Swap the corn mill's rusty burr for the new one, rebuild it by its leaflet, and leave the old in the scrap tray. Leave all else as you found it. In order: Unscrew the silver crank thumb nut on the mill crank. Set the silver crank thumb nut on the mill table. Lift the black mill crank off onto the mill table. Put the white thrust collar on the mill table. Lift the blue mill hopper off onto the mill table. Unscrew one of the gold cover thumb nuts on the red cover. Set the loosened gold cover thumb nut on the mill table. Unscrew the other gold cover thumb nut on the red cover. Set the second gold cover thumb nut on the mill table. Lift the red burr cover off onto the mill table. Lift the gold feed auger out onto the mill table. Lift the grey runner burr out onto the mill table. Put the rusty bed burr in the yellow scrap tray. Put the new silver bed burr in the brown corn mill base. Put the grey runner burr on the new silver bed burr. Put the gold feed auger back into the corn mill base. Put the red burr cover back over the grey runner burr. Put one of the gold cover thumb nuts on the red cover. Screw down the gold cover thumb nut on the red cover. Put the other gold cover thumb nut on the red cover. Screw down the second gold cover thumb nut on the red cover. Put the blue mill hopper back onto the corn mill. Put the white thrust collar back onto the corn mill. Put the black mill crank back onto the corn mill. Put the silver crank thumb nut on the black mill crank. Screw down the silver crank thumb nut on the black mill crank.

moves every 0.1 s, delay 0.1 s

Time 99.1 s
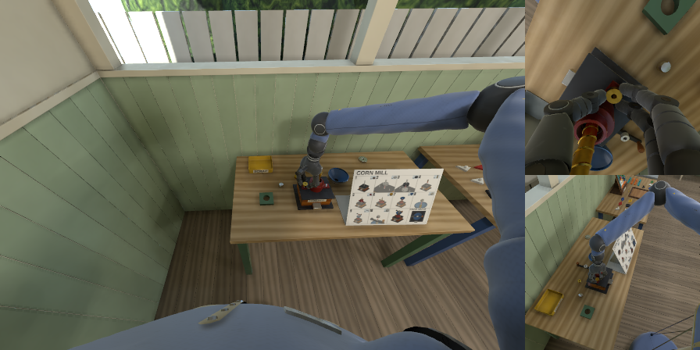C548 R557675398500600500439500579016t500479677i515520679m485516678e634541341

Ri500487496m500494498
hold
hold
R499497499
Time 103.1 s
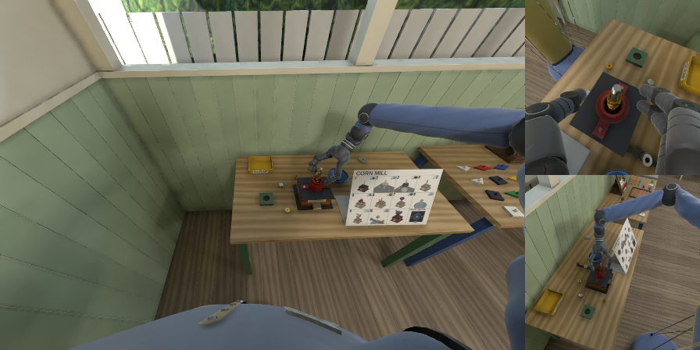C548 R572660399442575469453500588088t500444677i515555678m485555678e653549326

hold
R499499498
hold
R499502499t500504500i500496500m500496500
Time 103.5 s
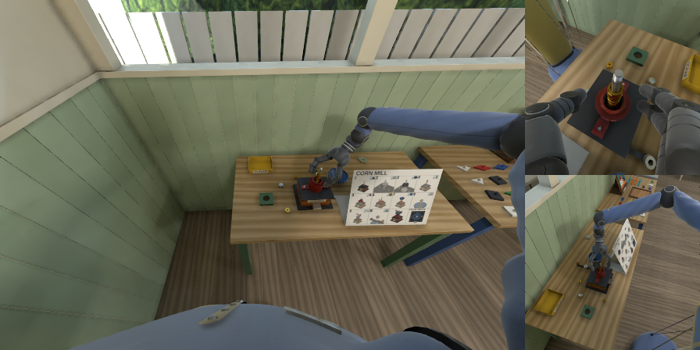C548 R573663399441574469453500589088t500444677i515555678m485555678e652551327

R499513500i500495500m500495500
R499524500t500505500m500495500e491512507
R499527499t500505500i500495500m500495500e491513507
R498523498t500505500i500495500m500495500
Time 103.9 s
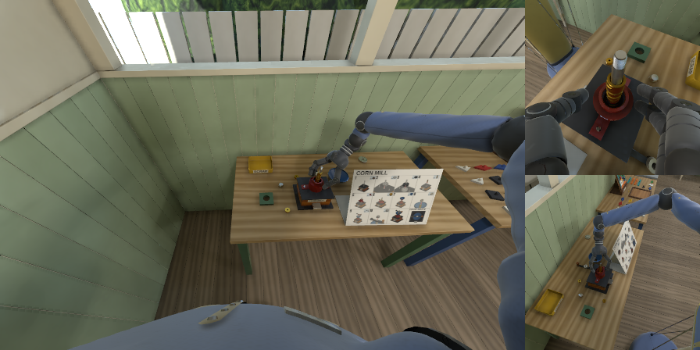C548 R573670399441574468453500588079t500448677i515550678m485550678e650553328

R498515498t500505500i500495500m500495500
R499509499t500505500i500495500m500495500
R499504499t500505500i500500499m500500499
R499501498i500498500m500498500
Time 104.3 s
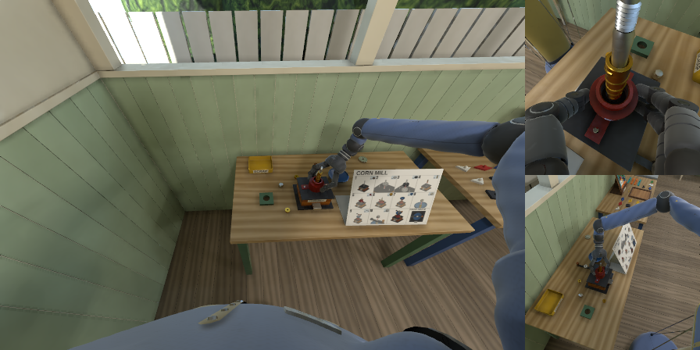C548 R573676399441574469453500588070t500453677i515546678m485546678e649558329

Rt500510498i500491499m500492499
Rt500517496i500485498m500485498
Rt500520496i500483498m500483498
Rt500521495i500482497m500482497
Rm500482498
R499496499
R499493499
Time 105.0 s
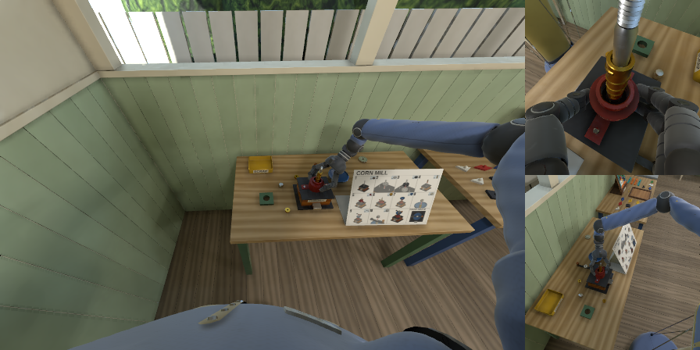C548 R573677399441574469454500589067t500456676i515545678m485546678e649558329

R499489499
R499483499
R499475499
R500466500
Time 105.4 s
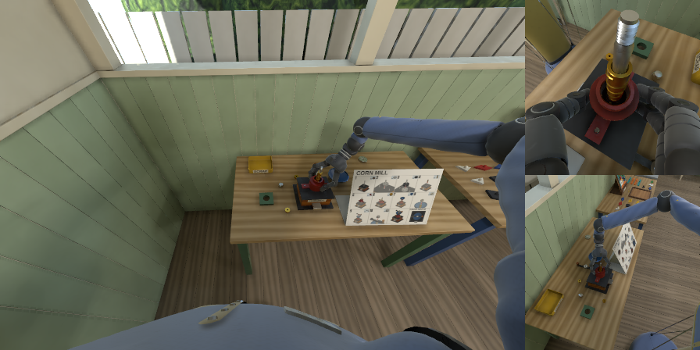C548 R573673399441574469454500589066t500456676i515545678m485546678e650556328

R500457500e503478498
R499452500e503475498
R499449500e503476498
R499448500e501476498
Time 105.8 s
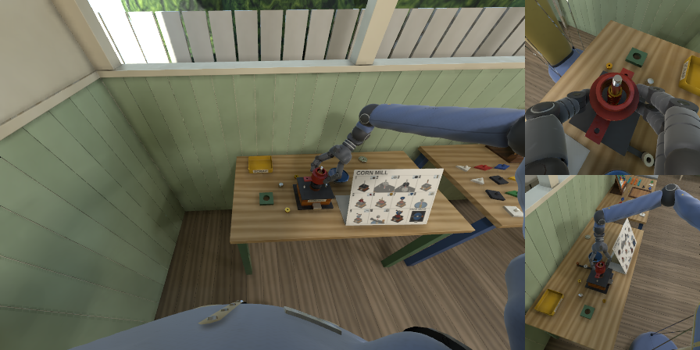C548 R573657399441574469454500589066t500456676i515545678m485546678e653547326

R499448500e500474499
R498451498e501475498
R496450497500500500500e501476496
R491457493e503483495
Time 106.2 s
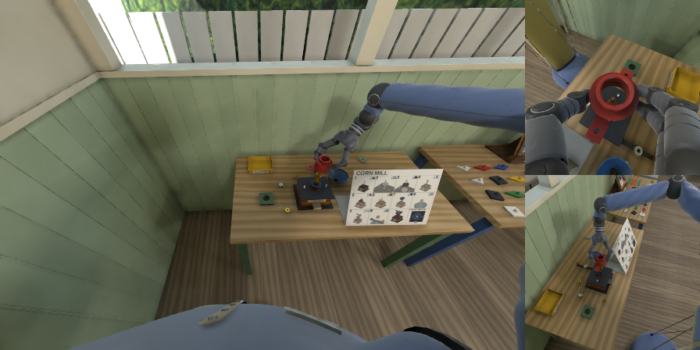C548 R573636399441574469454500589066t500456676i515545678m485546678e656537323

R476482483500501500500e507501493
R463512472499503500500e509521492
R458530469499504501500e511533492
R459536471500505501500e509535492
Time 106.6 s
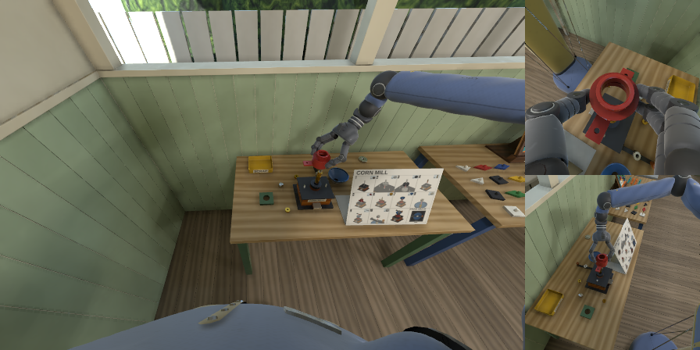C548 R564629393441575471456500590066t500456676i515545678m485546678e659536319

R461539471500505501500e508536494
R462540471500506501500e506535494
R463541472500506501500e503534494
R464543473501506501500e501535497
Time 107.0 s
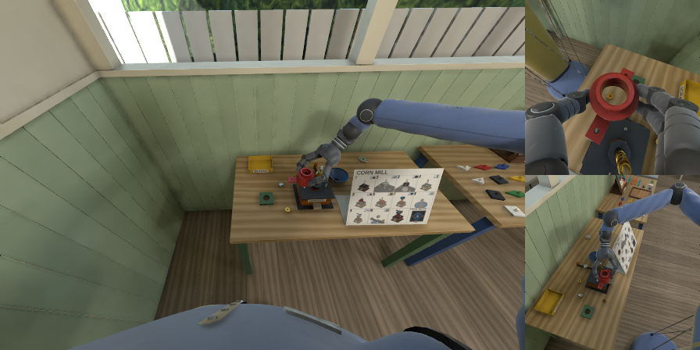C548 R547646381439575474462501593066t500456676i515545678m485546678e662549316

R465544473501506501500e500536496
R466546473500506501500e498535497
R467546474500506501500e495536499
R468547476501506501500e493538499
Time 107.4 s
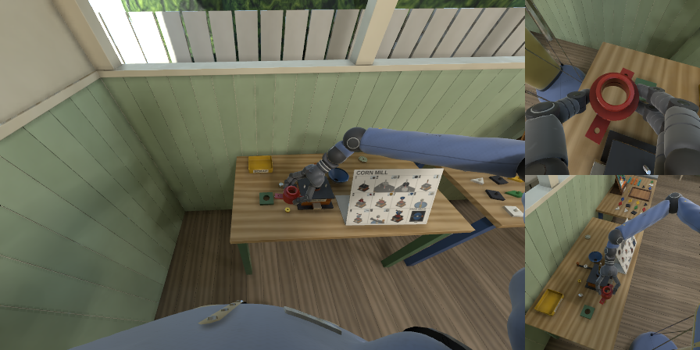C548 R532665370437574479470501595066t500456676i515545678m485546678e661564316

R471548478501505500500e491537500
R475547480501504500500e490536500
R482540485501503500500e491529500
R489533490e493521500
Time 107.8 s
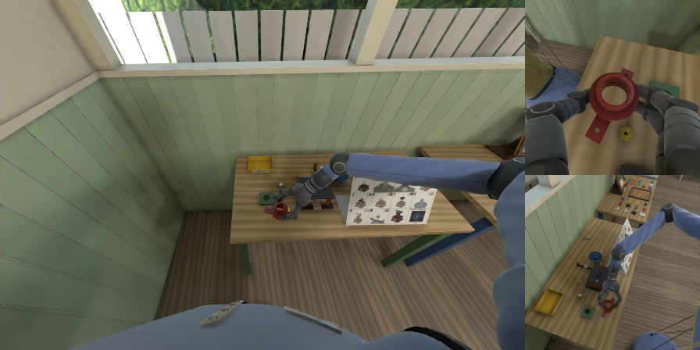C548 R520686361435575484476500597066t500456676i515545678m485546678e657579317

R495524496500502501500e495516499
R499518498500501500500e496513499
R500509499e498505500
hold
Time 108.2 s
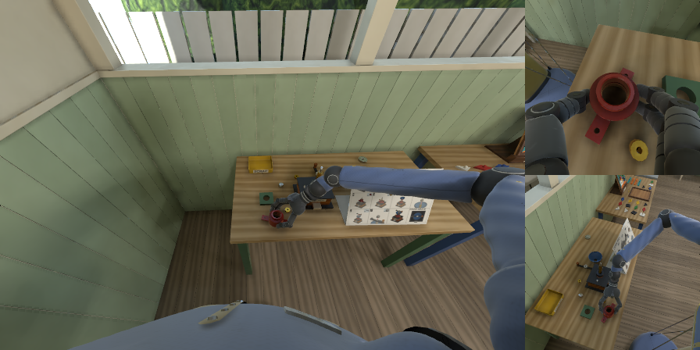C548 R518698359435574485478501598066t500456676i515545678m485546678e654586317

hold
hold
R499498499t500515497i500487498m500487498
Rt500505500i500495500m500495500
R499497499t500499500i500501500m500501500
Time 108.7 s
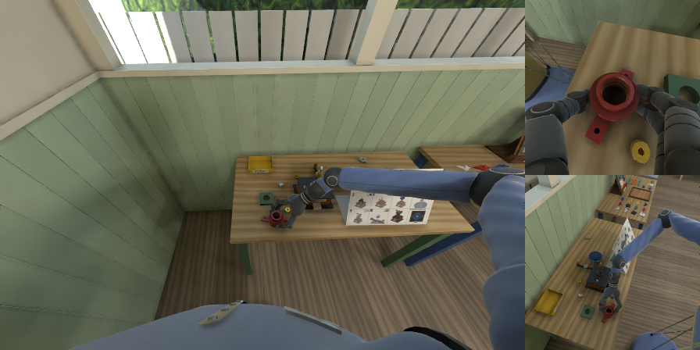C548 R518699359435575485478500598067t500456676i515545678m485546678e654586317

R499495499t500498500i500502500m500502500
R499489499t500498500i500503500m500503500
R500482499t500497500i500504500m500504500
R500476499t500489500i500509500m500509500
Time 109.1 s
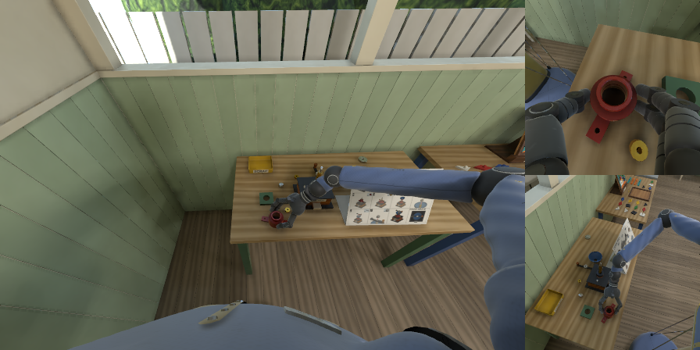C548 R518696359435574485478500598073t500453677i515548678m485548678e655586317

R499474500t500491500i500507500m500506500
R499478500i500504500e504488500
R499484500e503491500
R499491500e503494499
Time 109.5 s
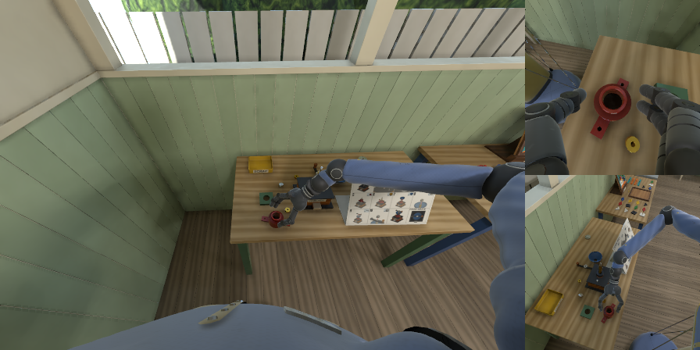C548 R518687359435575485478500598088t500444677i515555678m485555678e657581317

R499496499
R499498499
hold
R500497500t500504500i500496500m500496500
R506490504501500498500t500512500i500488500m500488500
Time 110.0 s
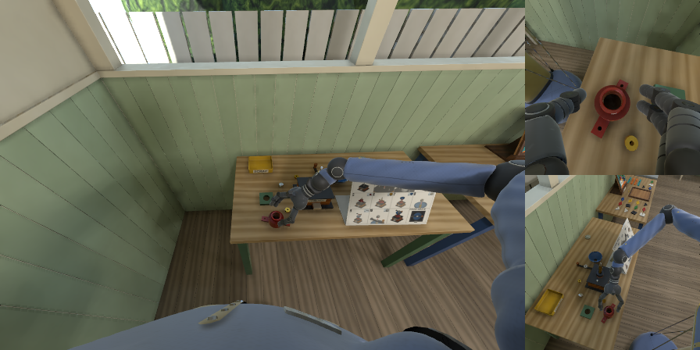C548 R518686359435574485478500598088t500444677i515555678m485555678e657579317

R514480510501500496500
R521469516501499493500t500512500i500488500m500488500
R527462520502498490500t500512500i500488500m500488500e503461507
R530458523503498487500t500512500i500488500m500488500
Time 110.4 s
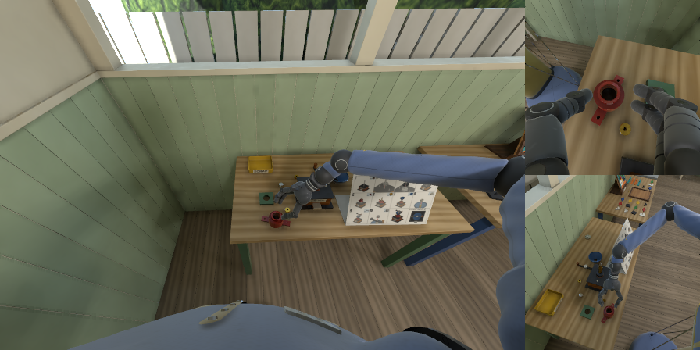C548 R524678363439578486478500598065t500456677i515543678m485543678e659573317

R531457524503498485500t500504499i500497499m500496499
R531456524504497484500t500515496i500488497m500488497
R532456524504497483500t500503499i500498499m500498499e490453514
R532457524504498482500t500513497i500490498m500490498e486451515
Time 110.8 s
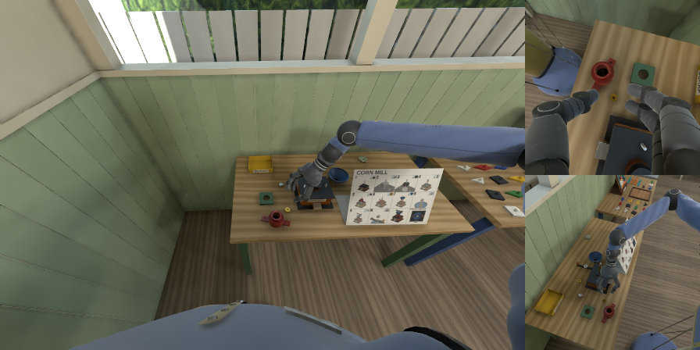C548 R538660374455589489475499597042t500468676i515532677m485532677e659554320

R532457525504498482500t500497502i500501502m500501502e483453515
R533459525504497482500t500505500i500496500m500496500e482457514
R533460525504497483500t500494502i500503501m500503501e482460512
R535461526504498485500e486463507
